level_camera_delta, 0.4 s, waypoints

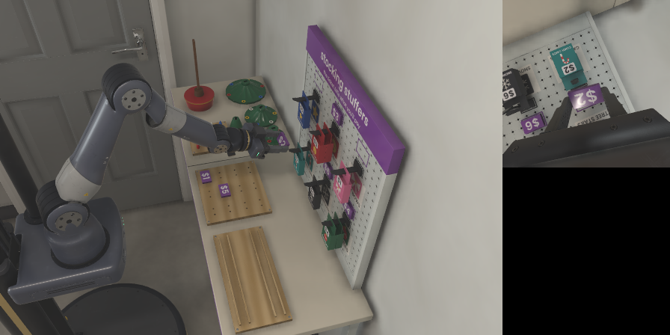R 87 962 1077, 85 37 37, -34 -13 93, 55. Base. Camera 1177, 0 71 71, 100 0 0

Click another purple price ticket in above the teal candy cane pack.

R552485505501510467490 B500500500
